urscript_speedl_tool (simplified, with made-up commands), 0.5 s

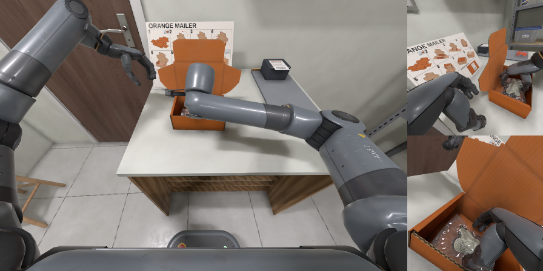R -24 381 449, 0 100 0, 2 0 100, 64, tips 17 6 123, 27 87 125, 6 87 124, -16 87 121. L -224 271 512, 35 89 -30, -63 -1 -77, 48, tips 16 -14 123, 26 -79 125, 6 -79 125, -15 -79 121. Base. Head 0 50. Camera 1226, 0 77 64, 100 0 0

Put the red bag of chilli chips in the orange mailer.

right: speedl(in_tool([-0.030, -0.024, -0.187, 0.00, 0.00, 0.00]), a=5)
right: rq_move(83)
right: set_thumb([0.000, 0.000, 0.000])
right: set_index([0.000, 0.000, 0.000])
right: set_middle([0.000, 0.000, 0.000])
right: set_ring([0.000, 0.000, 0.000])
left: speedl(in_tool([0.000, 0.000, 0.000, 0.00, 0.00, 0.00]), a=5)
left: rq_move(127)
left: set_thumb([0.000, 0.000, 0.000])
left: set_index([0.000, 0.000, 0.000])
left: set_middle([0.000, 0.000, 0.000])
left: set_ring([0.000, 0.000, 0.000])
set_base([0.000, 0.000, 0.000])
set_head([0.00, 0.00])
